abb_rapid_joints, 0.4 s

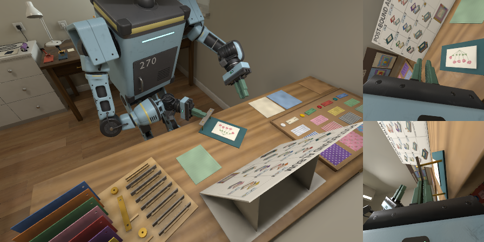R joints 35 18 -75 112 -68 -64 -9, 410 24 56, 97 25 1, 1 0 -100, 3. L joints 62 40 -44 128 -151 72 -29, 531 127 184, 76 -36 -54, -62 -13 -78, 10. Torso joints 456. Base. Camera 803 -449 600, -55 47 -69, 67 74 -3
T_ROB_R: MoveAbsJ [34.7,17.9,-75.1,112.2,-67.9,-63.6,-8.8], vmax, fine, tool0;
T_ROB_R: g_MoveTo 2.9;
T_ROB_L: MoveAbsJ [61.8,39.7,-44.5,128.0,-150.7,72.0,-29.0], vmax, fine, tool0;
T_ROB_L: g_MoveTo 10.5;
Set_torso [455.9];
Set_base [0.0,0.0,0.0];

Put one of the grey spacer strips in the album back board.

T_ROB_R: MoveAbsJ [34.5,17.9,-75.1,111.4,-68.1,-63.4,-8.1], vmax, fine, tool0;
T_ROB_R: g_MoveTo 0.5;
T_ROB_L: MoveAbsJ [61.8,39.7,-44.5,127.9,-150.7,72.0,-29.0], vmax, fine, tool0;
